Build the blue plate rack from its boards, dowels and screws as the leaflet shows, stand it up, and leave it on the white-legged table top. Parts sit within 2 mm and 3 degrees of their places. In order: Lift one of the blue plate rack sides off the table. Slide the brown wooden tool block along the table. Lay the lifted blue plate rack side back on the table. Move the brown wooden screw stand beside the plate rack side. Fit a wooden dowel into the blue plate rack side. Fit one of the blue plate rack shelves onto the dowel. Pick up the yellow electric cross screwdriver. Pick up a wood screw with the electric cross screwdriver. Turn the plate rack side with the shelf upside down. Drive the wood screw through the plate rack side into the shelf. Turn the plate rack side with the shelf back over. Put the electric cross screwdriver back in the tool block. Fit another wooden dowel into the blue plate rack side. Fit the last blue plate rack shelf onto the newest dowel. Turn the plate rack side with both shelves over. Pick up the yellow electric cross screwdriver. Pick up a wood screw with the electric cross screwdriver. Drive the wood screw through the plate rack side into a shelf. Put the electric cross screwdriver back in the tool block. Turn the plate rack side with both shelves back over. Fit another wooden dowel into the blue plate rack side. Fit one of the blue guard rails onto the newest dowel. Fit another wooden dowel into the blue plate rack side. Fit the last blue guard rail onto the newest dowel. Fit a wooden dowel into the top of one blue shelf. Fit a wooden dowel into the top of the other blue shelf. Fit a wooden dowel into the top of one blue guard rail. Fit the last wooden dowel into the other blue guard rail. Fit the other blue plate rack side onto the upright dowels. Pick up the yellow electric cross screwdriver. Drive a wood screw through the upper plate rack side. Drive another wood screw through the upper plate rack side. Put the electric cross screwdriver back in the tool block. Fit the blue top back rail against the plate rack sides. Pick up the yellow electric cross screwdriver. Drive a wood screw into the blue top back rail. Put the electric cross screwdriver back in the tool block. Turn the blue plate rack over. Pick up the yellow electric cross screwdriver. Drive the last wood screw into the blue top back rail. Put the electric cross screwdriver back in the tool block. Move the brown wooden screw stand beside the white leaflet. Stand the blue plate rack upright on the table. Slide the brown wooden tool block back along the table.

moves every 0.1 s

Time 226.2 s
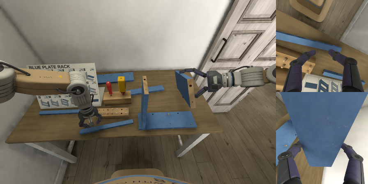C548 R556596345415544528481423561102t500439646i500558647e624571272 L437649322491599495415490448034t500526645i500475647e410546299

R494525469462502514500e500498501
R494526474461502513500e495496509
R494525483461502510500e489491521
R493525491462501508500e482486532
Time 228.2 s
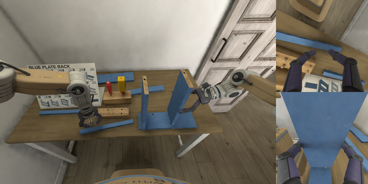C548 R553616337406533496496500600102t500439646i500558647e612564289 L437649321491599495415490448034t500526645i500475647e410546299

R500501498500500502500
hold
hold
hold
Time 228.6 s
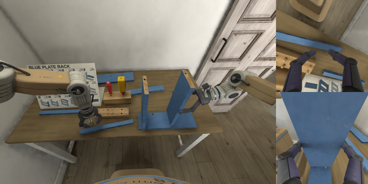C548 R553616337405532496496500600102t500439646i500558647e611564290 L437649321491599495415490448034t500526645i500475647e410546299

hold
hold
R499497497
hold
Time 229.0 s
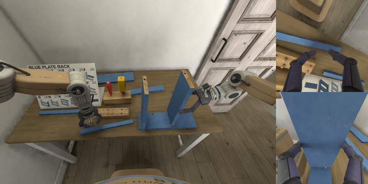C548 R553616337405532496496500600102t500439646i500558647e611564290 L437649321491599495415490448034t500526645i500475647e410546299

R499497497
hold
hold
R498499498
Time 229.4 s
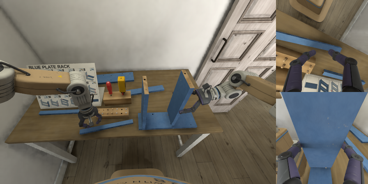C548 R553616337405532496496500600102t500439646i500558647e611564290 L437649321491599495415490448034t500526645i500475647e410546299

R498501498
R498501498
R498501498
R498502498
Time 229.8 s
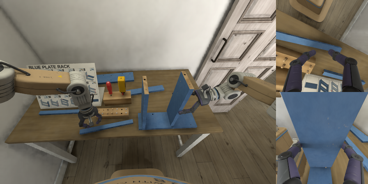C548 R553618337405532496496500600102t500439646i500558647e610564290 L437649321491599495415490448034t500526645i500475647e410546299

R498503497
R498502497
R499502498
hold
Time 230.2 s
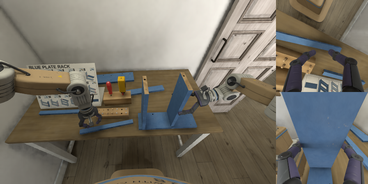C548 R553620337405532496496500600102t500439646i500558647e608565291 L437649322491599495415490448034t500526645i500475647e410546299

hold
R498504497
R498509497
R499511498
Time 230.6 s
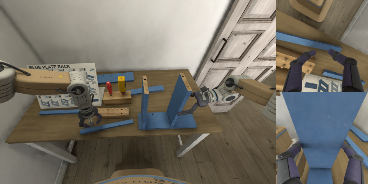C548 R553621337405531496496500600102t500439646i500558647e607565292 L437649322491599495415490448034t500526645i500475647e410546299

R499513498
R499515497
R499516497
R499514498
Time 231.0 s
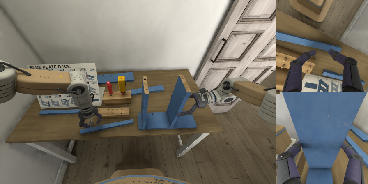C548 R553624338405530496496499600102t500439646i500558646e605566294 L437649322491599495415490448034t500526645i500475647e411546300

R499512497
hold
hold
R499505497t500524501i500464498
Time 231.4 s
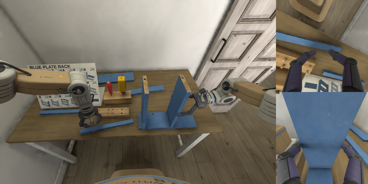C548 R553624338405530496496499600103t500438646i500558646e605567294 L437649322491599495415490448034t500526645i500475647e411546300

R499499497t500501500i500500501
R499499497t500498500i500502500
Rt500496500i500504500
Rt500492500i500510500
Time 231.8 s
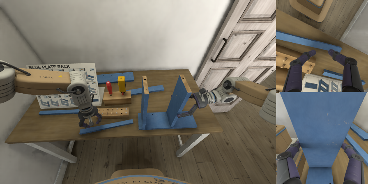C548 R553624337405532496496500600111t500433645i500561647e606566292 L437649322491599495415489448034t500526645i500475647e410546299

Rt500491500i500512500
Rt500496500i500507500
R498497497t500501501i500501500
hold
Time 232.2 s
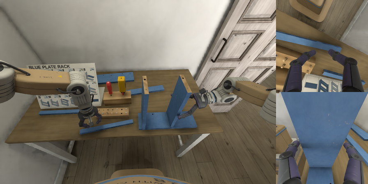C548 R553624337405532496496500600125t500428646i500570647e606566292 L437649322491599495415490448034t500526645i500475647e410546299

Rt500502500
R501497498t500500499i500501500 L500499498500499499500t500506501i500493500
R511495498t500499500 L506497498501495494500t500518501i500481500
R522493499t500499500 L514495498501491488500t500529500i500471500
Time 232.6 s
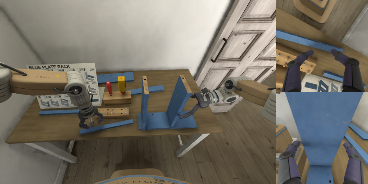C548 R557623337405532496496500600126t500428646i500571647e606565292 L440649321497600495417495444058t500538647i500464647e408546298

R526491498 L519493498500487483500t500535500i500465500
R525491498 L523492498499484480500t500525500i500471499
R516494498 L525491498498483478500t500514500i500482499
L526492498498483477500t500508499
